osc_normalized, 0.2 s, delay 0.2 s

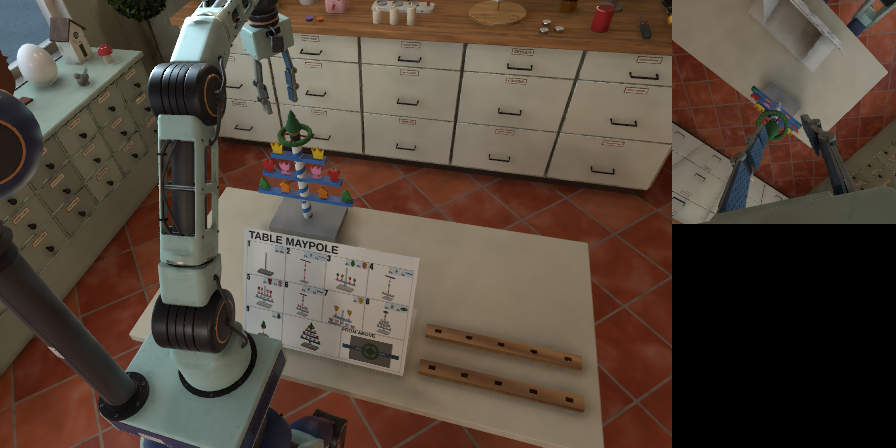R 585 55 480, 1 -1 -100, -82 57 -1, 60. Base. Camera -293 -397 1065, 64 25 -72, 29 -95 -8

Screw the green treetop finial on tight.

[-0.005, 0.001, 0.000, 0.000, 0.000, 0.000, 0.13, 0.000, 0.000, 0.000]
